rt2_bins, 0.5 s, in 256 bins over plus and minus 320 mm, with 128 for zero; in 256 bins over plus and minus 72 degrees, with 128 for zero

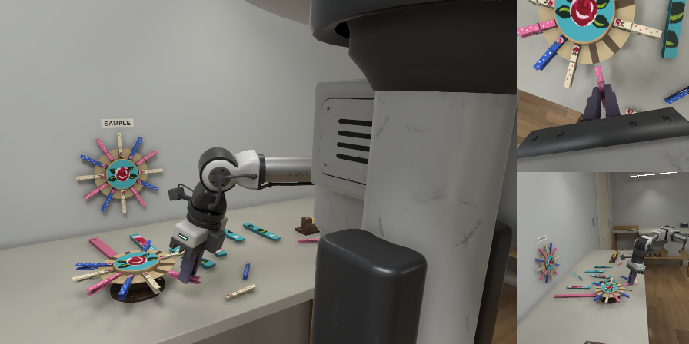R 639 39 62, 26 16 -95, 53 -85 0, 9. Base. Camera 33 285 398, 81 -54 -20, -55 -83 2

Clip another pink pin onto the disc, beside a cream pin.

0 132 130 128 128 128 128 254 128 128 128
